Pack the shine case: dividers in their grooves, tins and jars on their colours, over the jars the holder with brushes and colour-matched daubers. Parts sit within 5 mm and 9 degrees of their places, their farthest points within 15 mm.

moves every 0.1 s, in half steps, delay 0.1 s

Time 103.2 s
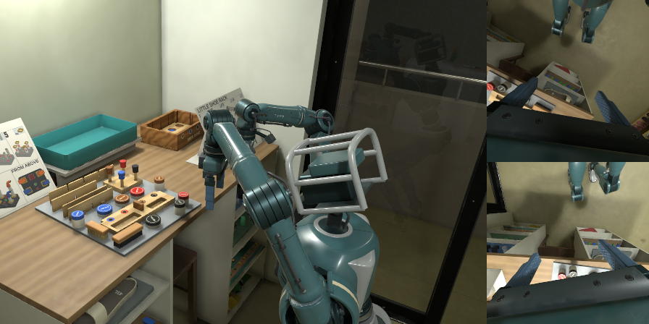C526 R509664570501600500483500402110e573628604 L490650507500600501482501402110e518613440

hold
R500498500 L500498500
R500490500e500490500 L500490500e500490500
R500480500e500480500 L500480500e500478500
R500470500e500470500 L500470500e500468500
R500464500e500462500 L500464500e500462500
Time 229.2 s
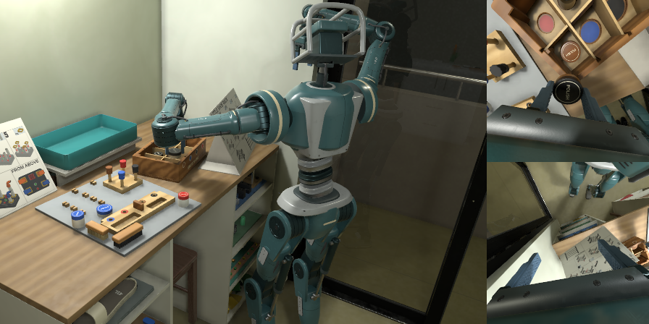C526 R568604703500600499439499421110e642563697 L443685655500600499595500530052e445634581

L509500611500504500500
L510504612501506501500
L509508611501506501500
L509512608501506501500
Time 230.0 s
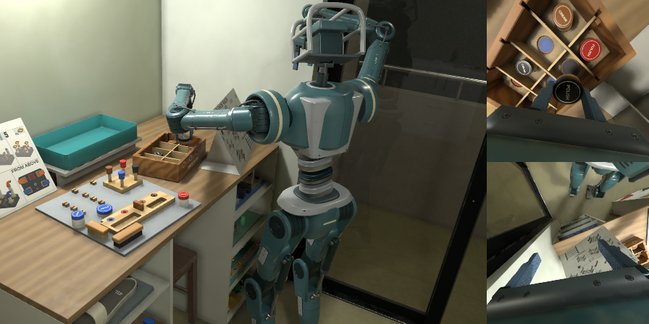C526 R568604703500600499439499421110e642563697 L447689696500600500597500524052e452639621

L500514508
hold
hold
hold
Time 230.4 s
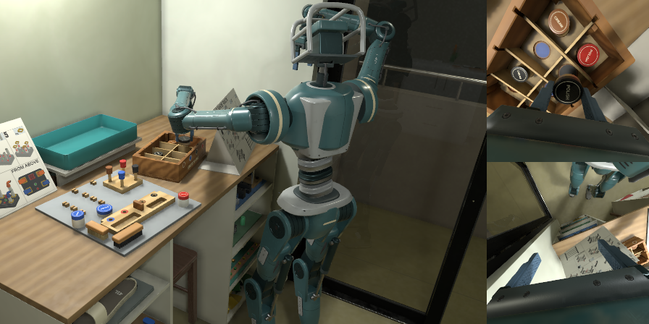C526 R568604703500600499439499421110e642563697 L447691697500600500597500524052e453639622

L500514500
L500532500
L503554500
L500568500
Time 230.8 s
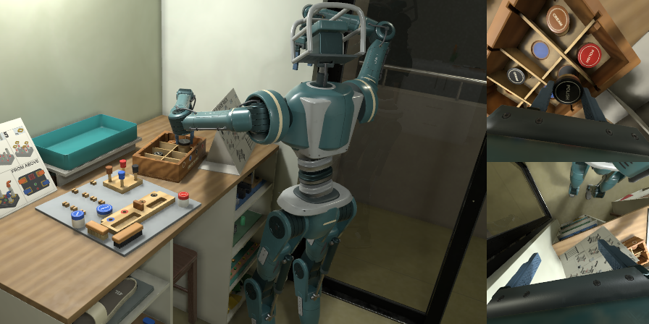C526 R568604703500600499439499421110e642563697 L447697697500600500597500524052e453642622

L500564500
L500548500
L503534500
L500526500
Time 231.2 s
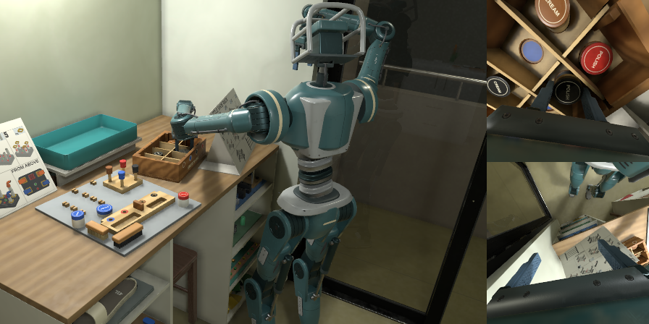C526 R568604703500600499439499421110e642563697 L447709697500600500597500524052e455646622

L500520500
L500516500
hold
hold
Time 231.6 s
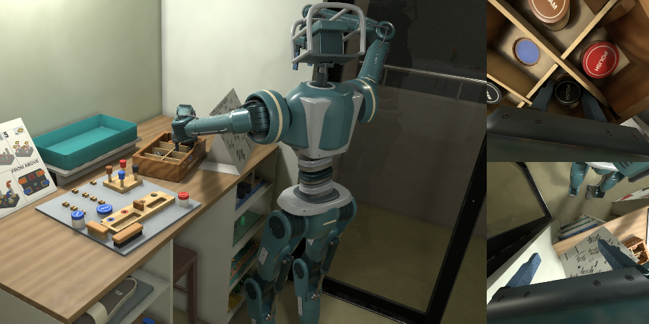C526 R568604703500600499439499421110e642563697 L447712697500600500597500524052e456648623

hold
L500504500500500500510
L500504500500500500507
hold
hold
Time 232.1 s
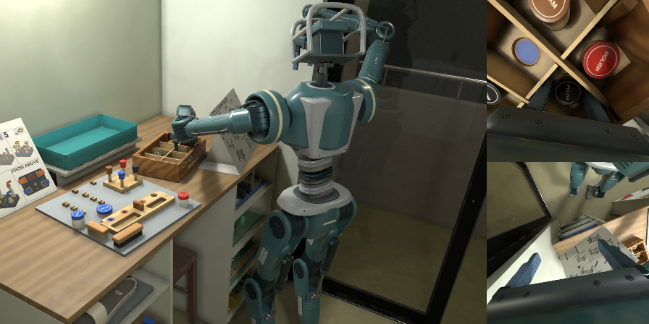C526 R568604703500600499439499421110e642563697 L447712697500600500597500524059e456648623

L500496500
L500484500
L500466500
L500438500
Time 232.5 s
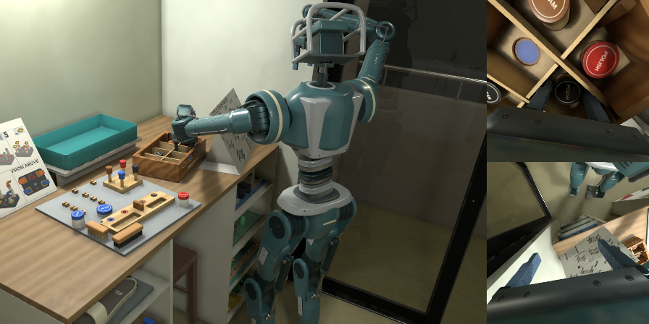C526 R568604703500600499439499421110e642563697 L447710697500600500597500524059e455646622

L499414499
L496410493
L491422481
L475444452
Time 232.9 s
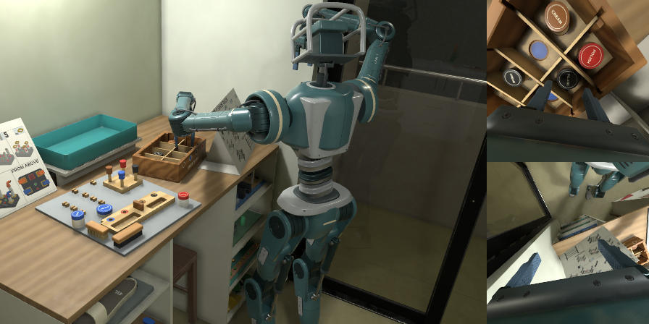C526 R568604703500600499439499421110e642563697 L446693696500600500597500524059e452639620

L463464423500500500510
L454482402
L452488397499498499500
L451492396
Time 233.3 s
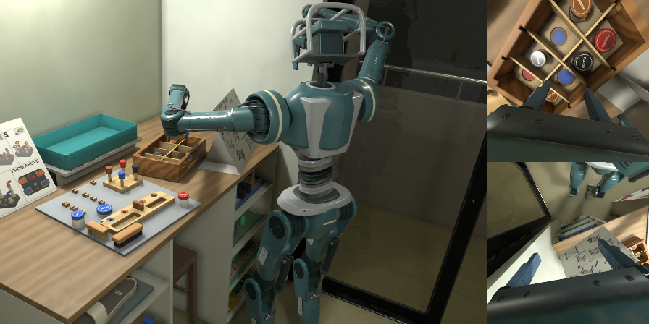C526 R568604703500600499439499421110e642563697 L438686679500600501597500524069e446636602

L453496394
L453500394
L451500396
L451504396
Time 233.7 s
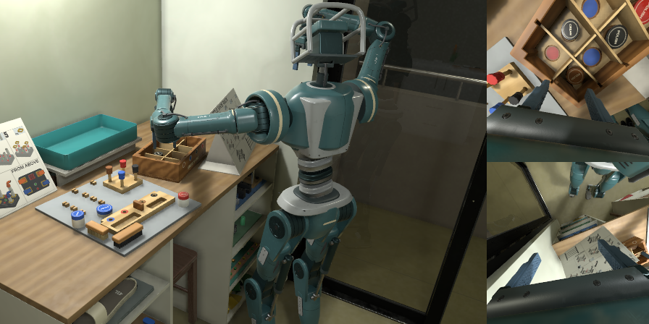C526 R568604703500600499439499421110e642563697 L428685657500600500597499525069e445633581

L451504396
L451504396499498501500
L451506396
L451508396
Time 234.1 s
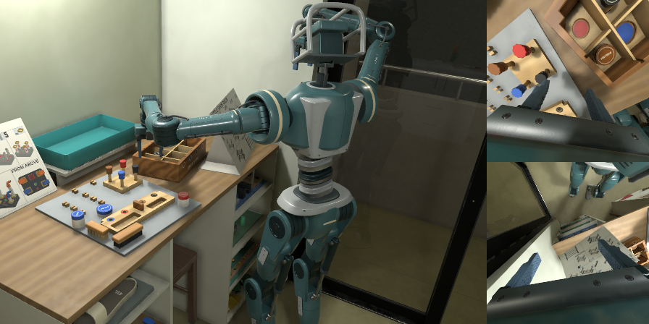C526 R568604703500600499439499421110e642563697 L417686634500600500597500526069e449628564

L451510396
L451512396499498499500
L452512397
L452514397
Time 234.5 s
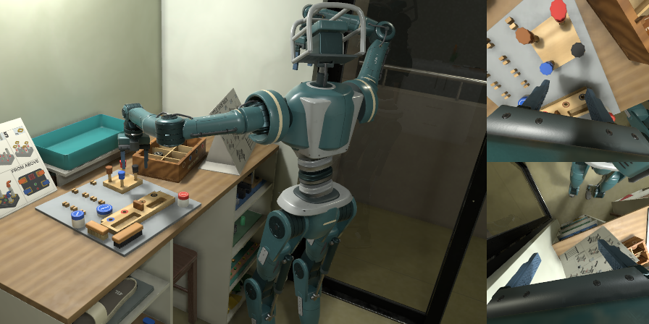C526 R568604703500600499439499421110e642563697 L407688612500600500596500527069e454622553

L451516396
L452520397
L454524402500498500500
L459528413
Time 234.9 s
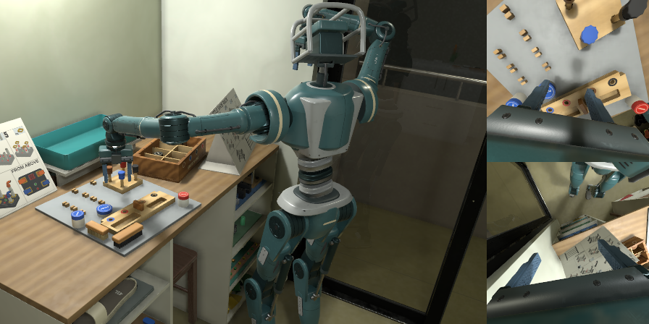C526 R568604703500600499439499421110e642563697 L397692590501600500596499527069e456618548

L468528429
L481526455
L490522477
L495514491
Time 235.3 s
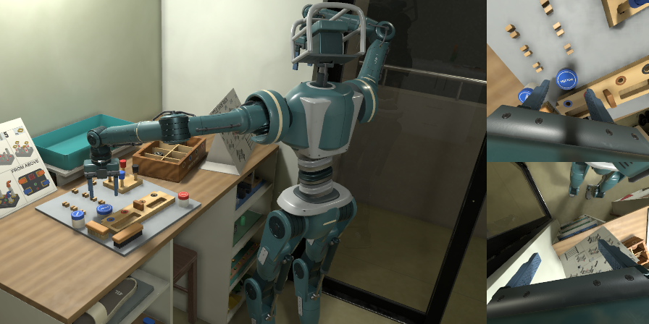C526 R568604703500600499439499421110e642563697 L391698577501600500596499527069e456619549

hold
hold
hold
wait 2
L501500501
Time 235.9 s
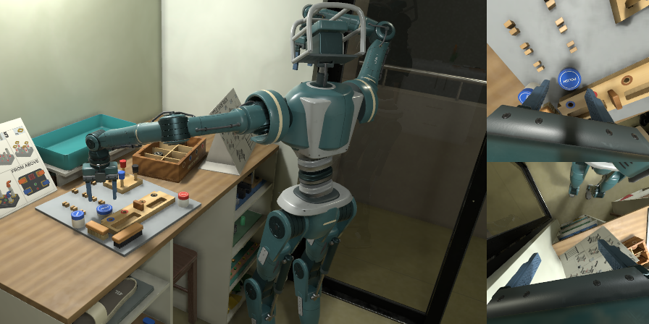C526 R568604703500600499439499421110e642563697 L390699576500600500596500527069e456619549

hold
hold
hold
L500512503
L503528506
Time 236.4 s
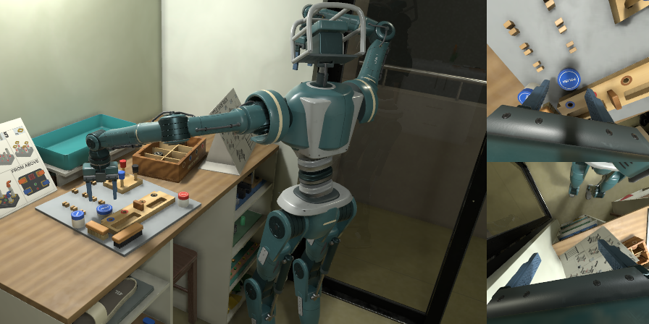C526 R568604703500600499439499421110e642563697 L391699577500600500596500527069e456620549

L504546504
L503552500
L500544500
L500530500
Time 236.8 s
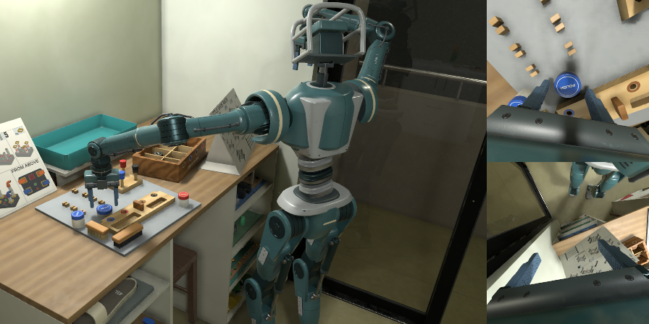C526 R568604703500600499439499421110e642563697 L391708577500600500596500528069e454623552

L500514500
hold
L500500500
L500500500500500500460
